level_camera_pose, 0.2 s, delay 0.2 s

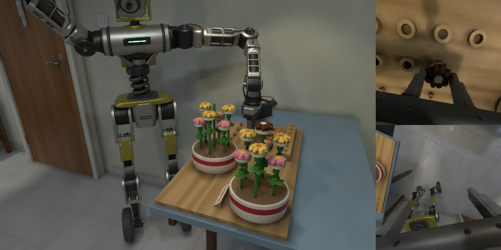R -433 20 885, 0 100 0, -98 0 -20, 110. L 261 511 1095, 0 100 0, -51 0 -86, 45. Base. Camera 572, -2 40 92, 100 4 0
R392505471500600500402500480110 L565628524500600500449500414045 B500500500

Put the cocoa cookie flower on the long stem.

L560609518500600500449500414041
